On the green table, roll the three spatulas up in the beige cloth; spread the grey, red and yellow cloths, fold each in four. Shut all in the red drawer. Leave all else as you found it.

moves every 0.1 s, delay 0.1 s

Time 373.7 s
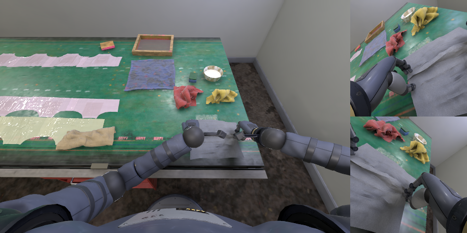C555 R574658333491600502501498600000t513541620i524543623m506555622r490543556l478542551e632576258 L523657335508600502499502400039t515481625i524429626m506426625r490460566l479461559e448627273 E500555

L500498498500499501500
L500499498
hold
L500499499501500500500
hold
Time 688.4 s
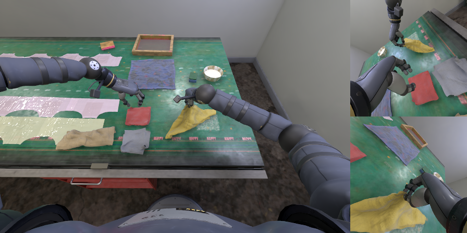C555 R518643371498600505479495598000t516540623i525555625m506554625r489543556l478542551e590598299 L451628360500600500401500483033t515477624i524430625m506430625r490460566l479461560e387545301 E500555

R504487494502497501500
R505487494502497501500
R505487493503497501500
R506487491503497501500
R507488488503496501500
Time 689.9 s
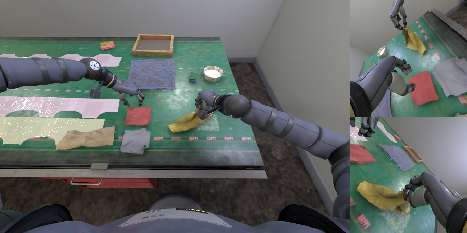C555 R529628354491597522462476589000t516540623i525555625m506554625r489543556l478542551e614591282 L451628360500600500401500483033t515477624i524430625m506430625r490460566l479461560e387545301 E500555

R509500486504497502500
R509501485504497502500
R509501484504497502500
R509500485504497503500
R508500488504498502500
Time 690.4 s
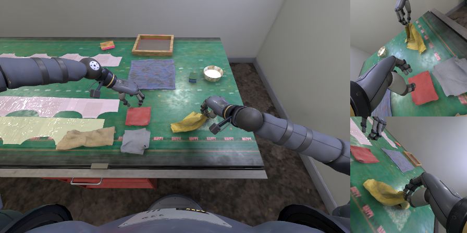C555 R534628346486595529458468585000t517540623i525555625m506554625r489543556l478542551e622589271 L451628360500600500401500483033t515477624i524430625m506430625r490460566l479461560e387545301 E500555

R506500491503499501500
R503500495
hold
hold
hold
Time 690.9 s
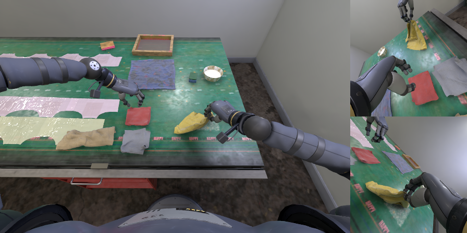C555 R536628342483593533457463582000t517540623i525555625m506554625r489543556l478542551e625587266 L451628360500600500401500483033t515477624i524430625m506430625r490460566l479461560e387545301 E500555

hold
hold
L508500500t500498500i500501500m500502500
L516501501t500496500i500503500m500505500
L524503502t500496500
L529504503500499500500t500496500i500503500m500504500
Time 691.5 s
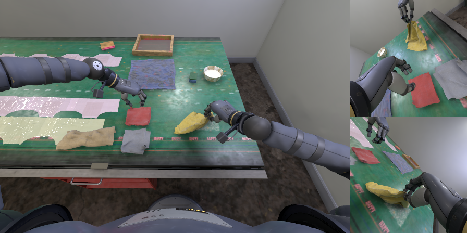C555 R536628342483593533457463583000t517540623i525555625m506554625r489543556l478542551e625587266 L455628361500600500401500483029t515475624i524431625m506432625r490460566l479461560e389545303 E500555

L531505503t500497500i500503500
L531505502500499500500t500497499i499501500m500502499
L531505502500499500500t500499500i500501500m500501500
L531506503500498500500t500496499i499501500m500502499
L530507503t501490498i499504499m500505499r500500497l500500498
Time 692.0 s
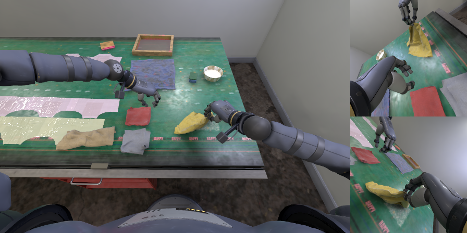C555 R536628342483593533457463583000t517540623i525555625m506554625r489543556l478542551e625587266 L472631362500600500402500482020t515471624i524434625m506436625r490460566l479461560e400545311 E500555

L530507502500499500500t500500501i500499500m500500501r499500500l500500499
L530507502500498500500t500497500i500502500m500501500r500500499l500500499
L531508503t499506502i501499501m500496501r500500502l500500501
L531508503500498501500
L531509504500498501500
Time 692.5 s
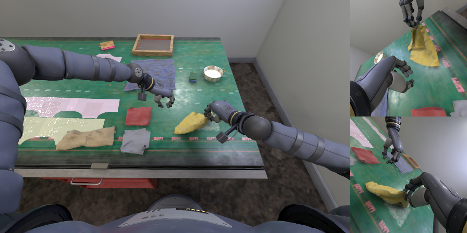C555 R536628342483593533457463583000t517540623i525555625m506554625r489543556l478542551e625587266 L489635363499600499402499479015t516467624i523436625m506438625r490460565l479461559e414546318 E500555

L530510504500498502500
L529512502500497502500
L529512501500497502500e528510506
Re502497501 L527514501500498502500
L526516501500498502500
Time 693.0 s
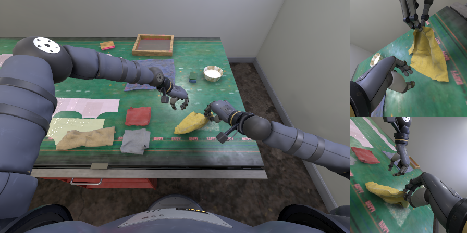C555 R536628342483593533457463583000t517540623i525555625m506554625r489543556l478542551e625587266 L505642365496600498404495474020t515471625i524436625m506435625r490460566l479461559e430549322 E500555

R500500500 L524518500499497502500
L520516500500497502500
L514513500500498502500
L507507500
hold
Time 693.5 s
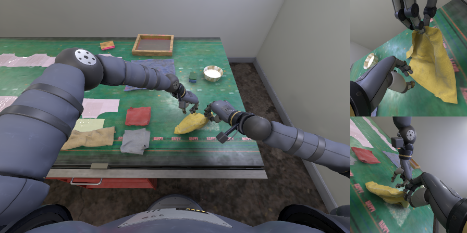C555 R536628342483593533457463583000t517540623i525555625m506554625r489543556l478542551e625586266 L517650365492600497405491470020t515471625i524436625m506435625r490460566l479461559e445554323 E500555

hold
hold
hold
hold
L501502501500498500500
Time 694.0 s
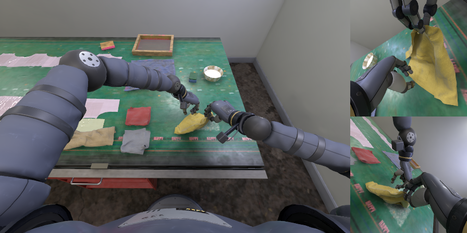C555 R536628342483593533457463583000t517540623i525555625m506554625r489543556l478542551e625586266 L518651365491600497405491470020t515471625i524436625m506435625r490460566l479461559e446555323 E500555

L503505501500495500500
L505509501500493500500
L506511502501491500500e510504499
L507512503501490500500e510508499
L507511503500490500500
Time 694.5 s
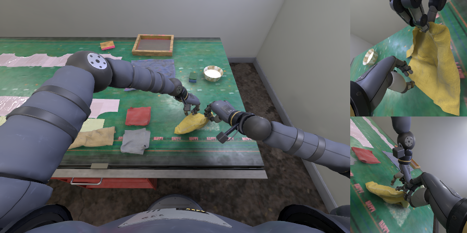C555 R536628342483593533457463583000t517540623i525555625m506554625r489543556l478542551e625586266 L520654366492600497409491460020t515471625i524436625m506435625r490460566l479461559e450556323 E500555

L505510502500492500500
L504507501500494500500
L502503501
L500501500501499500500
hold
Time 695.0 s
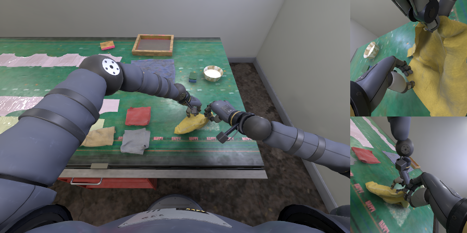C555 R536628342483593533457463583000t517540623i525555625m506554625r489543556l478542551e625586266 L522659367492600495415491448020t515471625i524436625m506435625r490460566l479461559e455557322 E500555

hold
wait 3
L500501500
hold
L500501499
L500501499
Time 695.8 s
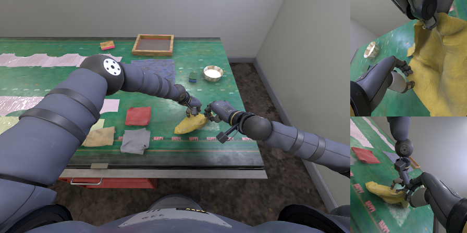C555 R536628342483593533457463583000t517540623i525555625m506554625r489543556l478542551e625586266 L522659367492600496415491448020t515471625i524436625m506435625r490460566l479461559e456557322 E500555

L500501500
L500501500
L499502500
hold
hold
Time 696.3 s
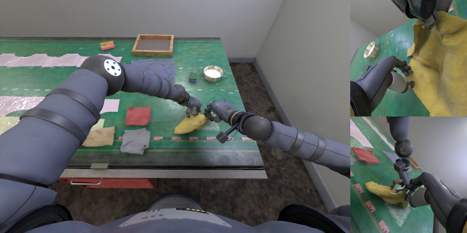C555 R536628342483593533457463583000t517540623i525555625m506554625r489543556l478542551e625586266 L522660367493600496415492448020t515471625i524436625m506436625r490460566l479461559e456558322 E500555

hold
L497502501
L494502503
L492502504i499500500
L490502505
L489502506m500501500
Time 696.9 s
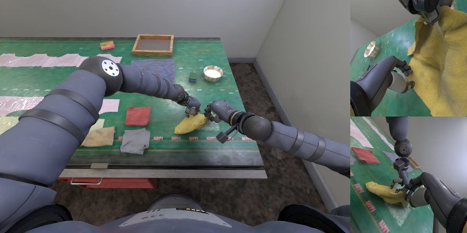C555 R536628342483593533457463582000t517540623i525555625m506554625r489543556l478542551e625586266 L521660368493600496415492448021t515471625i524435625m506435625r490460566l479461559e454558322 E500555

L490502506
L490502506
L490502506
L490502506
L490502506m500499500
